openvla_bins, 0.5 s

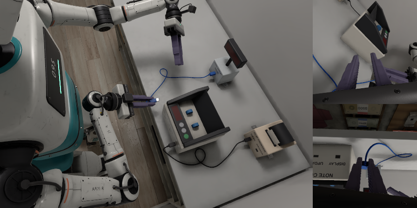R -23 -10 804, 75 -1 66, -26 -92 28, 15. L 98 -180 793, 13 99 10, -40 14 -91, 30. Base. Camera 797, 6 -41 -91

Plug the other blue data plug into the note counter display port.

120 154 126 107 114 120 0 128 128 128 128 128 128 59 128 128 128
